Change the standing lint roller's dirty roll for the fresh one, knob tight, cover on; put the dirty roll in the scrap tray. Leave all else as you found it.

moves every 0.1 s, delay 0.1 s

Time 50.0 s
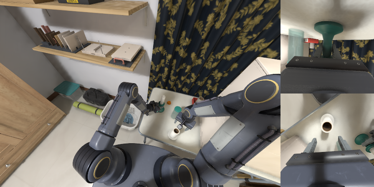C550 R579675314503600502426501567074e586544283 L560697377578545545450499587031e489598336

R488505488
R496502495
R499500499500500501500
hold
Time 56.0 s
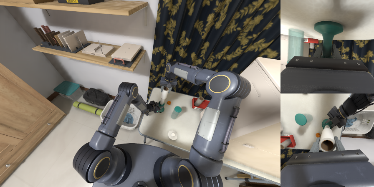C550 R557646375500600500401500517047e579558305 L560697377577545545450499587031e490598335

R499537499
R499541499
R500537499
R500530499
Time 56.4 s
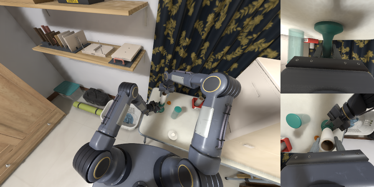C550 R557662375500600500401500517047e579563309 L560697376577545545450499587031e490598335

R500519499500500500527e502512508
R500510499e502508505
Re501504502
hold
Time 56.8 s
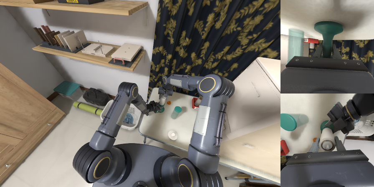C550 R557669375500600500401500517057e579567313 L560697376577545545450499587031e490598335

hold
hold
R499497499
R499487499
R499475500500499500480
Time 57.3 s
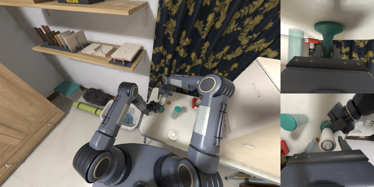C550 R557669375500600500401500517074e579567313 L560697377577545545450499587031e489598335

R500466500500493500500
R500466499500484500500
R500474499500469500500
R500485499500457499500
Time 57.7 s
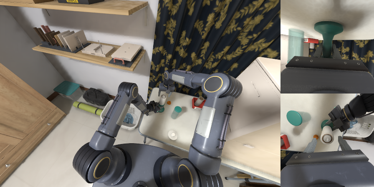C550 R557657375499600500400499506074e580562309 L560697377577545545450499587031e490598335

R500491499500451500500
R500492499500449500500
R500492499500448500500
R499492500500448500500
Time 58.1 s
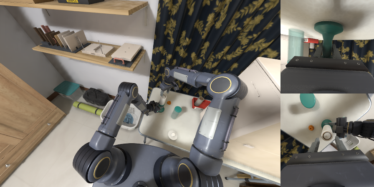C550 R557652375500600500418500443054e584563307 L560697377577545545450499587031e489598335

R500492500500448500500e512508502
R500493500500448500500e512508502
R501495499501448500500e511508502
R502499500500451500500
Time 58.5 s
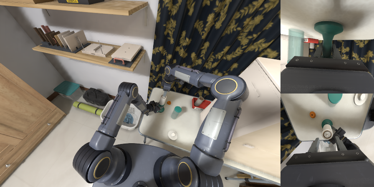C550 R557649375500600500479500402054e589566308 L560697377577545545450499587031e489598335

R509510505500463500500
R516523510500478500500
R521536513500490500500
R523542515
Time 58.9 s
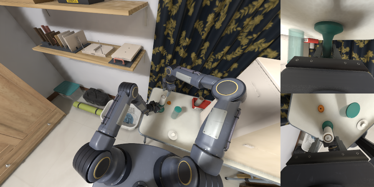C550 R560653377500600499533500406054e592571310 L560697377577545545450499587031e490598335

R524545515
R524544515
R524543515
R524545515501500500500
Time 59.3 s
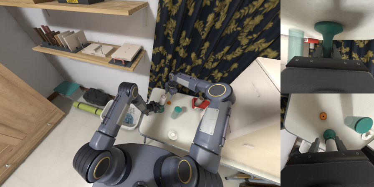C550 R571672384500600499535499406054e595583316 L560697376577545545450499587031e489598335

R524544515
R523543514
R517539511
R509530506
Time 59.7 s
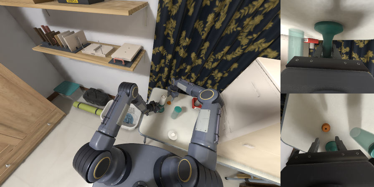C550 R581691390499600499535499406054e595599321 L560697376577545545450499587031e489598335

R504517502
hold
hold
R499499499
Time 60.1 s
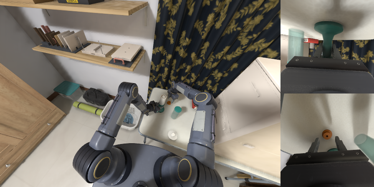C550 R584699392500600500535500406054e594606322 L560697376577545545450499587031e489598335

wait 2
R499510499
R499521500
R500524500
R500520500500500500460e497520502
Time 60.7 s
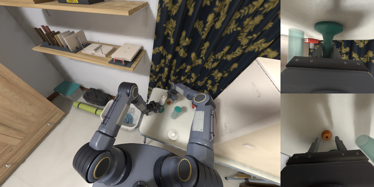C550 R583704392500600500535500406054e593609323 L560697376577545545450499587031e489598335

R500511499500500500460e499514501
R499503499500500500460
hold
R500499499501500500460
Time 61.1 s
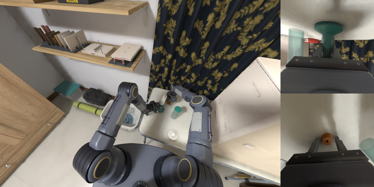C550 R583709392499600499535500406048e593614323 L560697376577545545450499587031e489597335

R500499499500500500466
R500497499
R499486499500496500500
R500471499501491500500
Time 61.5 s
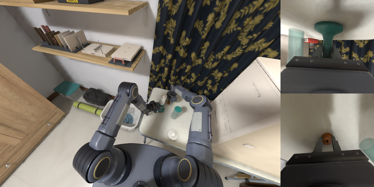C550 R584709392499600499535500406030e593614323 L560697376577545545450499587031e489597335

R500457500501482500500
R499448499500475500500
R497444498499471500500
R494445496499470500500
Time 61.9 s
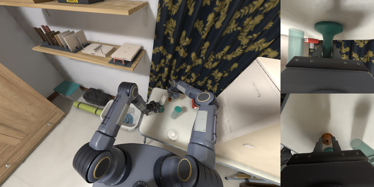C550 R584693392500600500557501418030e596603321 L560697376577545545450499587031e489597335

R489446492500469500500
R483447488500469500500
R478452485500470500500e503473489
R473455483500470500500
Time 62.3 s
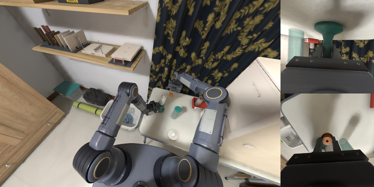C550 R579670390500600500587500450030e597588317 L560697377578545545450499587031e489597335

R470456480500470500500
R470458479499471500500
R470458480499472500500
R471460481500473500500
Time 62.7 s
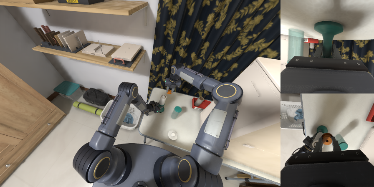C550 R568652382500600500600500492030e597577311 L560697377578545545450499587031e489598336

R475466484500478500500
R482476488500484500500
R490487493499491500500
hold
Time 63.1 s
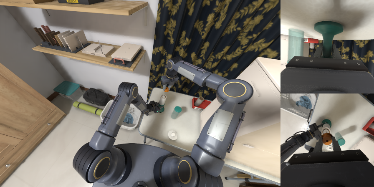C550 R557638376501600500597499525030e595570307 L560697377578545545450499587031e490598336

hold
hold
hold
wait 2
R500512500
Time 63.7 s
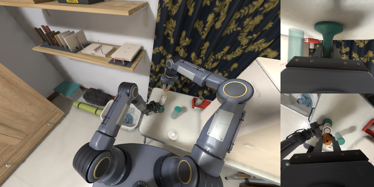C550 R557637375500600499596500527030e595569307 L560697377578545545450499587031e489598335

R500525500
R500534499
R500535499e507517507
R500529499
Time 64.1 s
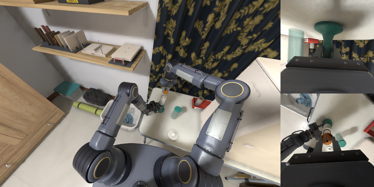C550 R557646375501600499596500527030e595572309 L560697376577545545450499587031e489598335

R500519499
R500512499
R500509499
R500506500
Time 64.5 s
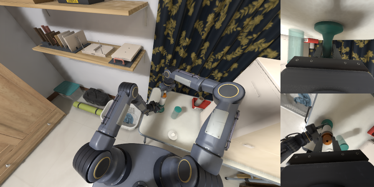C550 R557655375501600499596500527030e597577311 L560697377577545545450499587031e489598335

R500502500501500500500
hold
R500501500
R500501500500504500500
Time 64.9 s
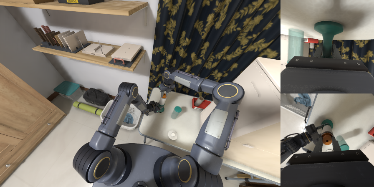C550 R557657375500600500596500527030e597578312 L560697377578545545450500587031e490598336

R500501500500522500500
R500501499501542500500
R500501499501552500500
R500501499500555500500
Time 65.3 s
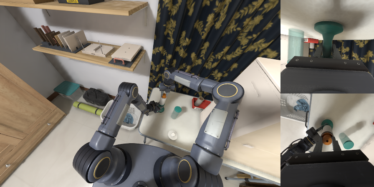C550 R557657375500600500600500497030e596576311 L560697377577545545450499587031e490598336

R500501499500557500500
R500501499500557500500
R500501498500556500500e493494499
R499501498500554500500
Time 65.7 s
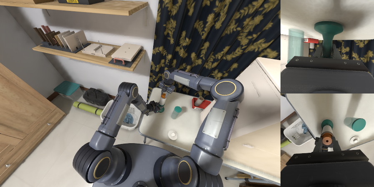C550 R557657375500600500567500426030e592571310 L560697377577545545450499587031e490598336

R499501498500556500500
R499501498500556500500
R499501498500555500500
R499501498500556500500
